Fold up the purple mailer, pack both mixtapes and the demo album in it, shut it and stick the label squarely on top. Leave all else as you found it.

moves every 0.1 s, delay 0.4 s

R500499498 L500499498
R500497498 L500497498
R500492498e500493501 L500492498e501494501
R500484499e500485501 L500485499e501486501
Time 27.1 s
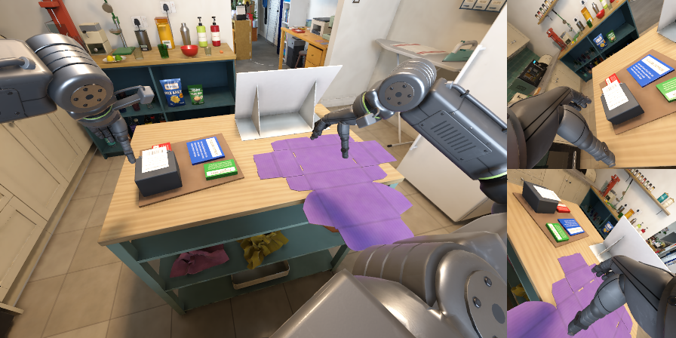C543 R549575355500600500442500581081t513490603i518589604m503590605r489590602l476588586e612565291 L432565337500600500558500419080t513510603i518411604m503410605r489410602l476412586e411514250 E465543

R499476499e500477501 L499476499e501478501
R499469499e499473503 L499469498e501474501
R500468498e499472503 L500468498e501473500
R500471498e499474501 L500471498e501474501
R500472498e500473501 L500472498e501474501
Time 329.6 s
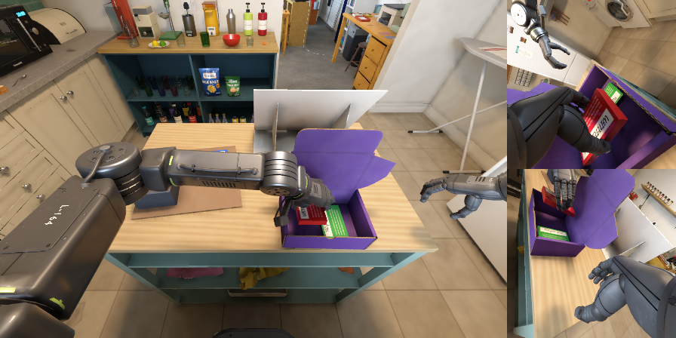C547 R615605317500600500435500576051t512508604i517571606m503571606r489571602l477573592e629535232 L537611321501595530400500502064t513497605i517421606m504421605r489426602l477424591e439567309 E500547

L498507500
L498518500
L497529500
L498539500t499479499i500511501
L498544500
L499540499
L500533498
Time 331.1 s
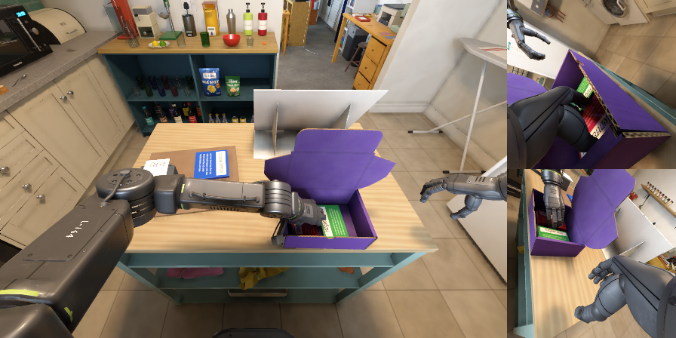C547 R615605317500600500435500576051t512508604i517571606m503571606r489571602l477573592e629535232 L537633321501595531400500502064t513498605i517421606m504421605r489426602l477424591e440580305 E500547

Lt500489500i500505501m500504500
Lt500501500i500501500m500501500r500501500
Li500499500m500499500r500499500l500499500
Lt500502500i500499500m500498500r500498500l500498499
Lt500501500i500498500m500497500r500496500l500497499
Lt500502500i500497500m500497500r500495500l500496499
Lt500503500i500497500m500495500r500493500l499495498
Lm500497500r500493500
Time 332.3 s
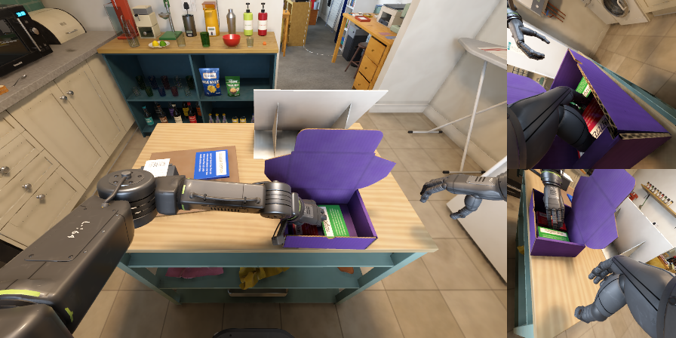C547 R615605317500600500435500576051t512508604i517571606m503571606r489571602l477573592e629535232 L538634321501595531400500502074t513503605i518416606m503416606r489420602l477421590e440581305 E500547

hold
hold
Li500501500
Li500503500
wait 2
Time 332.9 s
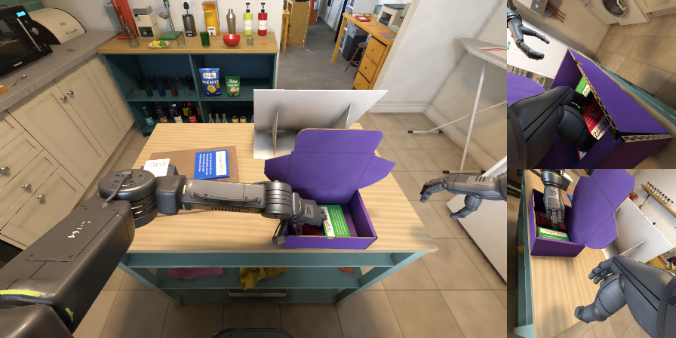C547 R615605317500600500435500576051t512508604i517571606m503571606r489571602l477573592e629535232 L538634321501595530400500502075t513503605i518416606m503415606r489420601l478421590e441581305 E500547

L499493499
L499483499
L499465499t500502500i500499500m500501500r500497500l499496498
L498449499i500498500r500495501l499494497e498469510
L492442498500498500500t500502500i500498500
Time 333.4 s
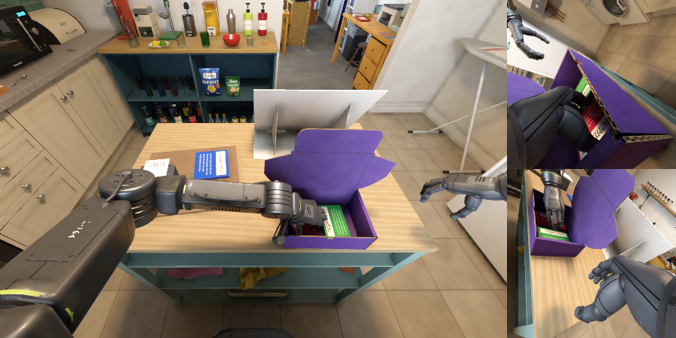C547 R615605317500600500435500576051t512508604i517571606m503571606r489571602l477573592e629535232 L538634321501595530400500502074t513503605i518419606m503415606r489420601l478421590e441581305 E500547

L482445497499495500500i500498500
L464460496498489500500
L448474495496484499500
L435486494495479498500
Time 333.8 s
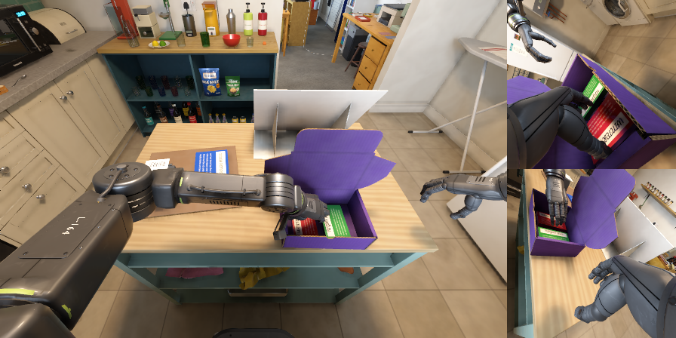C547 R615605317500600500435500576051t512508604i517571606m503571606r489571602l477573592e629535232 L538627321501595531400500502075t513504605i518418606m503415606r489419602l477421590e440576307 E500547

L431491495495477498500
L434495500495476499500e445499478
L440497507495476499500e453496478
L447499516494476499500
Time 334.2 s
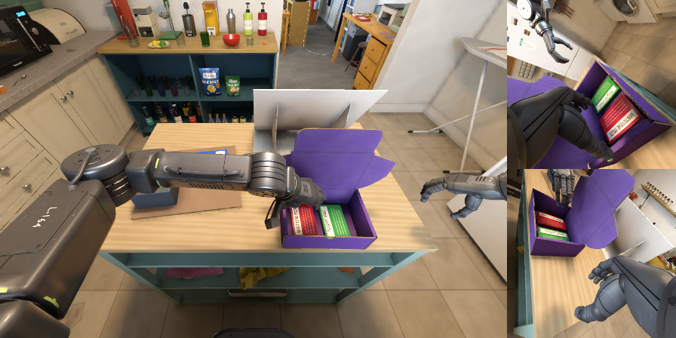C547 R615605317500600500435500576051t512508604i517571606m503571606r489571602l477573592e628535232 L528610320498596529400501492077t512506605i518415606m503416606r489415602l477418589e431567307 E500547

L452500522494476499500
L454500526494475498500
L455500527495475498500
L456501528495475498500
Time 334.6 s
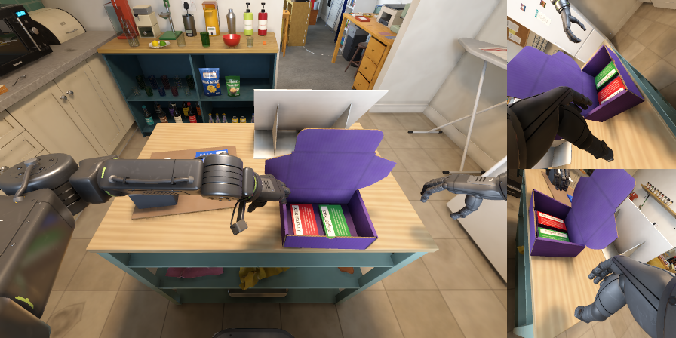C547 R615605317500600500435500576051t512508604i517571606m503571606r489571602l477573592e629535232 L507607320494597523406502467077t513506605i518416606m503416606r489415602l477418589e413567300 E500547

L459502528495476499500
L464503532495476499500
L470505536495476499500
L475506540495476498500e503499503
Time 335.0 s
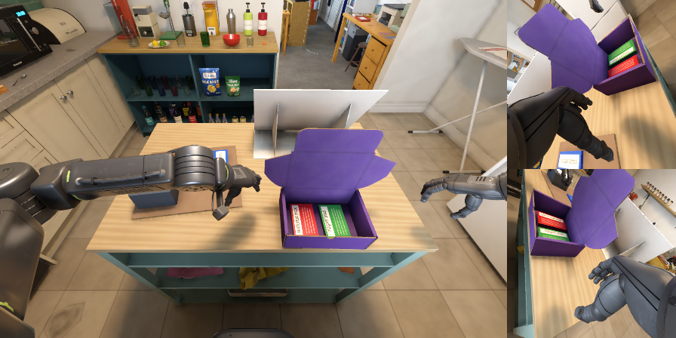C547 R615605318500600500435500576051t512508604i517571606m503571606r489571602l477573592e629535232 L494607326492599515417501445077t513506605i518416606m503416606r489415602l477418589e402567294 E500547

L478507542496476498500
L480507543496476498500
L481507543496476498500
L480507543496475498500
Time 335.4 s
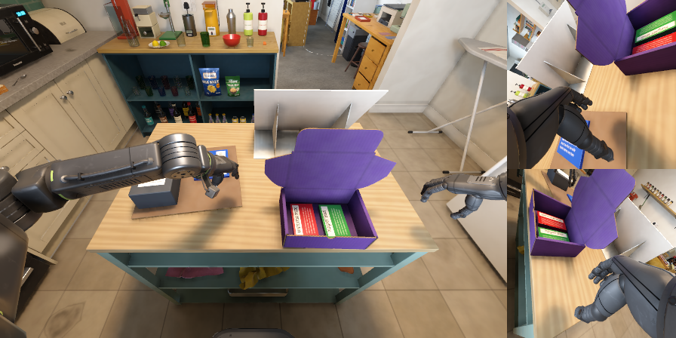C547 R615605318500600500435500576051t512508604i517571606m503571606r489571602l477573592e629535232 L480609338491599505438498421077t513506605i518416606m503416606r489415602l477418589e398567290 E500547

L480507542496475498500
L480507542496476499500
L481508543496476499500
L483510546496478499500e530500518
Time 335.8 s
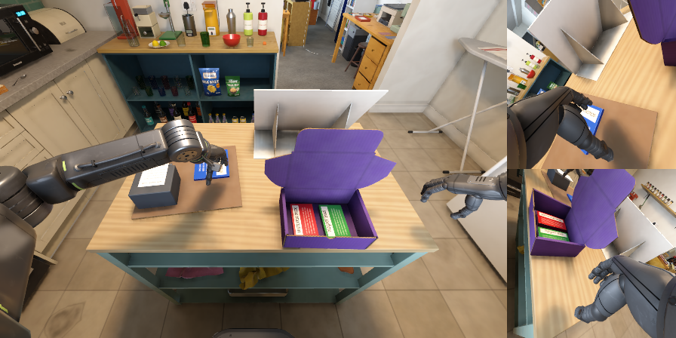C547 R615605317500600500435500576051t512508604i517571606m503571606r489571602l477573592e629535232 L473611352493600497462494408077t513506605i518416606m503416606r489415602l477418589e401567293 E500547

L485512550496480498500e536499520
L489515555498484499500
L493517555499487499500
L497514544500492500500
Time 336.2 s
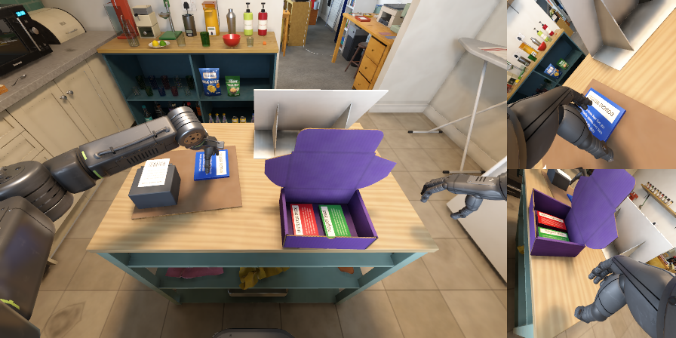C547 R615605317500600500435500576051t512508604i517571606m503571606r489571602l477573592e629535232 L466614366497599489489489401077t513506605i518416606m503416606r489415602l477418589e408568297 E500547

L498509529501495500500
L499504514
hold
hold
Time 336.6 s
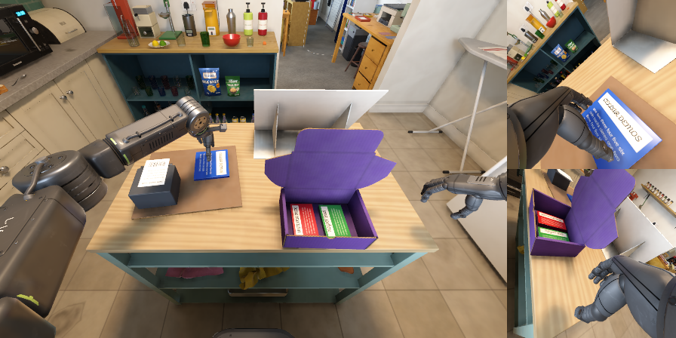C547 R615605317500600500435500576051t512508604i517571606m503571606r489571602l477573592e629535232 L462619384502599484509484402077t513506605i518416606m503416606r489415602l477418589e421568304 E500547

hold
hold
L500500499500500500500
hold
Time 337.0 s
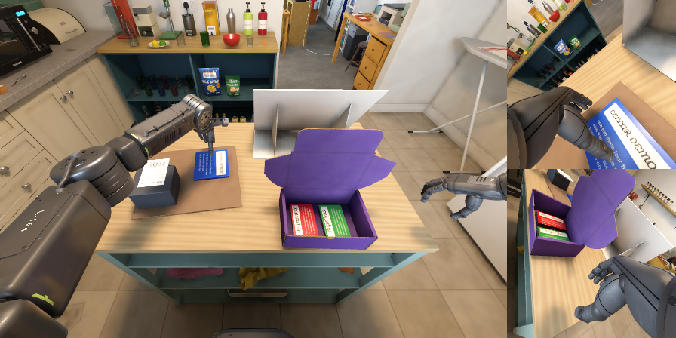C547 R615605317500600500435500576051t512508604i517571606m503571606r489571602l477573592e629535231 L461621391503599484514484402077t513506605i518416606m503416606r489415602l477418589e430568307 E500547

Rt500503501m500499500r500499500l500499500 L499501499
Rt500509500i500497500m500497499 L499505499
Rt500503500i500499500m500499500 L499513499
Rt500499500i500499500 L499522500500499500500
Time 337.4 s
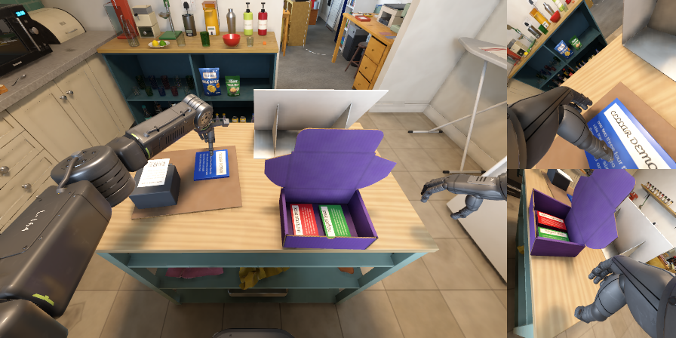C547 R615605317500600500435500576051t512508604i517571606m503571606r489571602l477573592e629535232 L462621391502599485514484402077t513506605i518416606m503416606r489415602l477418589e430568307 E500547

Rm500501500 L499525498
Rt500497500 L499522495
L500514488
L502507479
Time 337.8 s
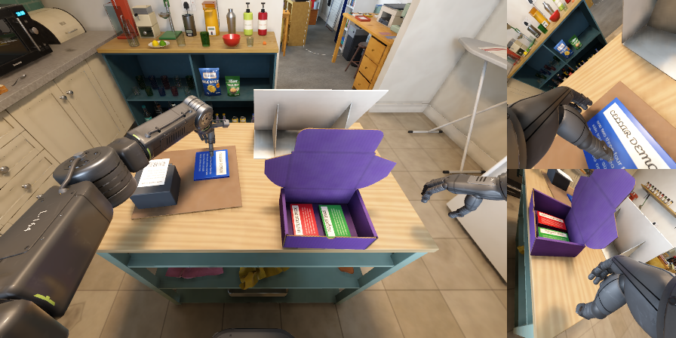C547 R615605317500600500435500576043t513513605i517569606m503569605r489571602l477572592e629535232 L462623392503599484514484402077t513506605i518416606m503416606r489415602l477418589e431569307 E500547

L502502470e470503491
L504501462
L504500458
L505500456
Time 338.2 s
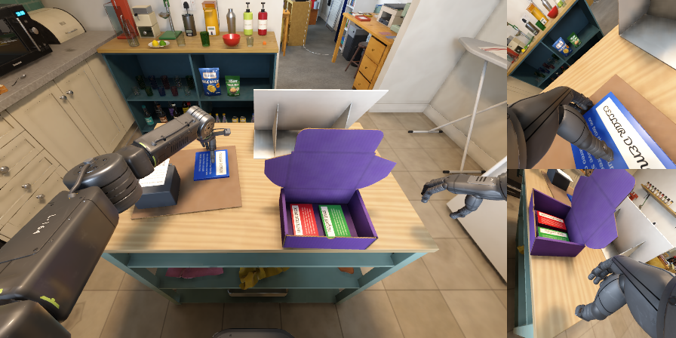C547 R615605317500600500435500576048t512509605i517569606m503570605r489570602l477572592e629535231 L462630390502599484514484402077t513506605i518416606m503416606r489415602l477418589e432573306 E500547

R493500499500497500500 L505499457
R484501499500493500500 L505499458
R472502499500487500500 L504498463e481500490
R461502500500482500500 L503495473e487494495
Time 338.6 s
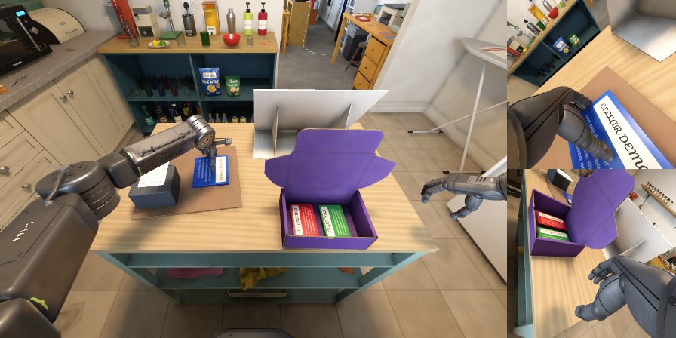C547 R615605317500600500435500576048t512509605i517569606m503570605r489570602l477572592e629535232 L463631380502599485515485402078t513506605i518415606m503415606r489415602l477418589e421574302 E500547

R454503500500478500500 L501488485499501500500e492486500
R450504501500476500500 L500479495500503500500e494482502
R449504501501475500500 L500477500501508499500e493482501
R449504501501475500500 L500482502503514498500e491488498
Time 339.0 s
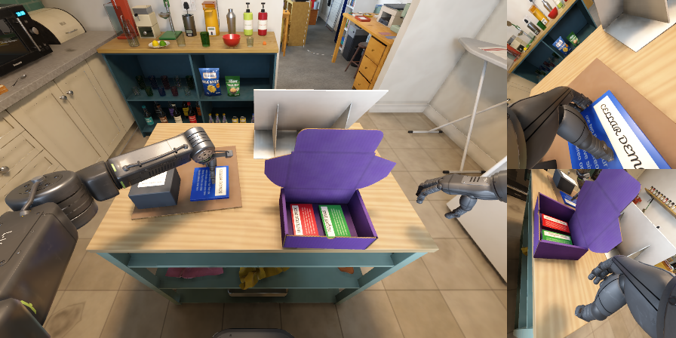C547 R611605317500600500430500572048t512509605i517569606m503570605r489570602l477572592e629537233 L465631367502599485515485402078t513506605i518415606m503415606r489415602l477418589e412575298 E500547

R445504501500478500500 L500490503504520498500e490495495
R441504503500482500500 L500496503506523497500e489503492
R435504504500487500500 L499498504506524497500e490505492
R432504506501491500500 L500499503506524497500e491505492
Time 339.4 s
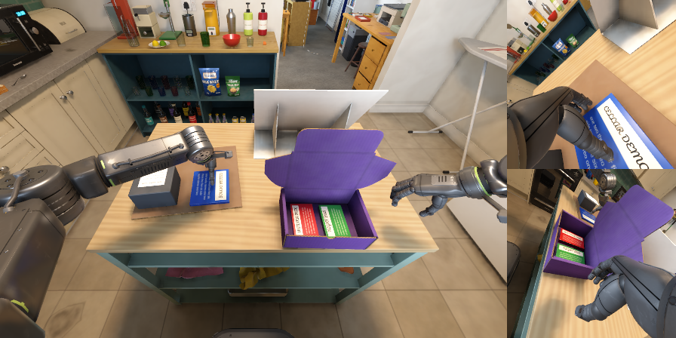C547 R596607318500600500414500551048t512509605i517569606m503570605r489570602l477572592e630545238 L466626363502599485512485402077t513506605i518415606m503416606r489415602l477418589e409570298 E500547

R429503505 L500499503506523497500
R428502503500497501500 L500499503506523497500
R427500501 L500499503506524497500
R427499499e472528545 L499499503506524497500
